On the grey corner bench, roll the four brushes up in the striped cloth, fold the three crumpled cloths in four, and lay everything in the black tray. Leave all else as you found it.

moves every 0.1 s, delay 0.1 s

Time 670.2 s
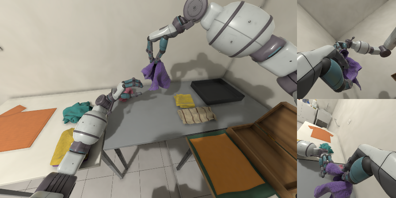C542 R504551383484598506407483534000t521545654i530565655m506563654e627542316 L483595374597514521486599497040t521472653i530412655m506412655e403637261 E490542

hold
hold
hold
hold
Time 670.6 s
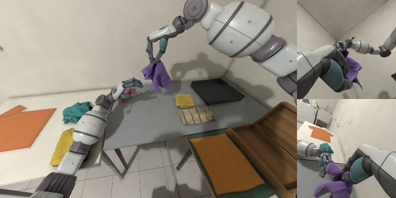C542 R504551383484598506407483534000t521545654i530565655m506563654e627542316 L483595374597514521486599497040t521472653i530412655m506412655e403637261 E490542

hold
hold
hold
hold
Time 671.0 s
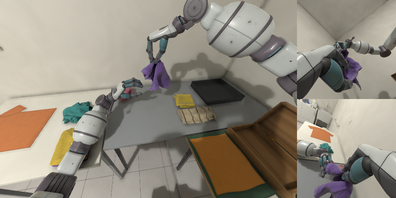C542 R504551383484598506407483534000t521545654i530565655m506563654e627542316 L483595374597514521486599497040t521472653i530412655m506412655e403637261 E490542

hold
hold
hold
Le490494502
Le477487503
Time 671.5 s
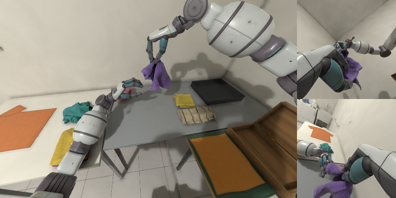C542 R504551383484598506407483534000t521545654i530565655m506563654e627542316 L483595374597514521486599497040t521472653i530412655m506412655e403637261 E490542

Le471482504
Le472481505
L500499500e474480506
Le476480506
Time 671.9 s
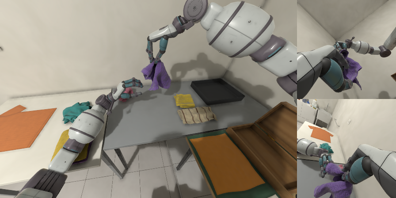C542 R504551383484598506407483534000t521545654i530565655m506563654e627542316 L483595374597514521486599497040t521472653i530412655m506412655e390629263 E490542

L500500500
Le494494502
hold
hold
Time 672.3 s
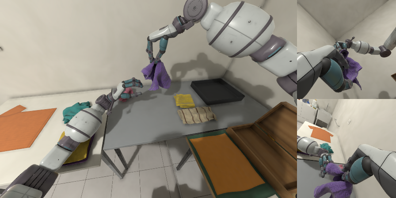C542 R504552383484598506407483534000t521545654i530565655m506563654e627542316 L483595374597514521486599497040t521472653i530412655m506412655e386626263 E490542

hold
hold
hold
L503501501
L508503503e511507503
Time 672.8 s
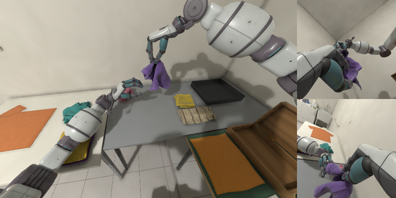C542 R504552383484598506407483534000t521545654i530565655m506563654e627542316 L483595374597514521486599497040t521472653i530412655m506412655e386625264 E490542

L513504505e520511504
L516503505e524513504
L516501504500501500500e525512504
L516502504e525513504
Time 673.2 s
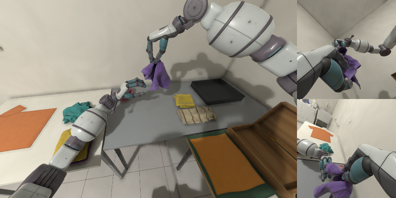C542 R504552383484598506407483534000t521545654i530565655m506563654e627542316 L489596376597514520486599497040t521472653i530412655m506412655e393629265 E490542

L516499504e524511503
R500500500 L517497503e523510502
L515494502e519507502
L512495501e515506502
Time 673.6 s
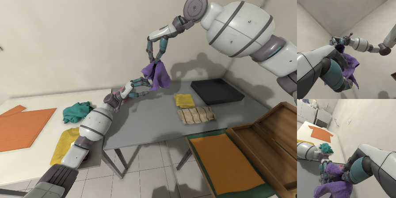C542 R504551383484598506407483534000t521545654i530565655m506563654e627542316 L496595377597514520486599497040t521472653i530412655m506412655e403634266 E490542

L509495501e512505501
L506496501e510504500
Le506502500
hold
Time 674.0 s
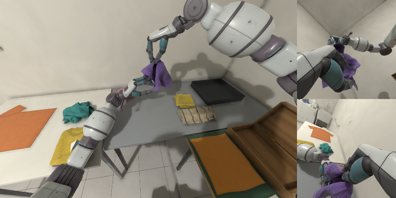C542 R504551383484598506407483534000t521545654i530565655m506563654e627542316 L499593378597514520486599497040t521472653i530412655m506412655e409636267 E490542

hold
hold
hold
hold
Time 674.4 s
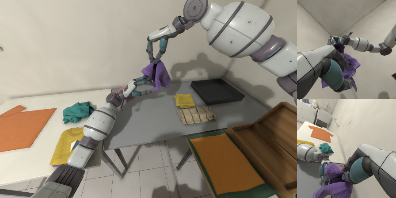C542 R504552383484598506407483534000t521545654i530565655m506563654e627542316 L499594378597514520486599497040t521472653i530412655m506412655e409636267 E490542

hold
hold
hold
hold
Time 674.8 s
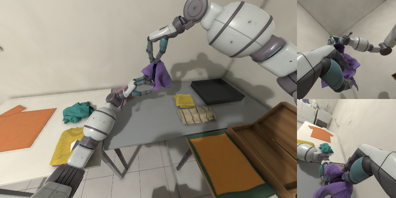C542 R504552383484598506407483534000t521545654i530565655m506563654e627542316 L499594378597514520486599497040t521472653i530412655m506412655e409636267 E490542

hold
hold
hold
hold
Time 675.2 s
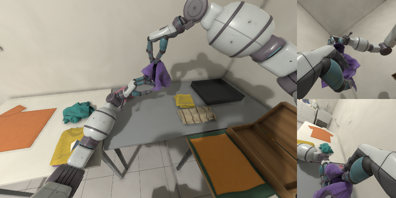C542 R504552383484598506407483534000t521545654i530565655m506563654e627542316 L499594378597514520486599497040t521472653i530412655m506412655e409636267 E490542

hold
L503503501t500497500i500503500m500503500
L506506503t500495500i500506500m500505500e512505500
L508506503t500495500m500505500e513505501
L509503503t500496500i500506500m500505500e509502502
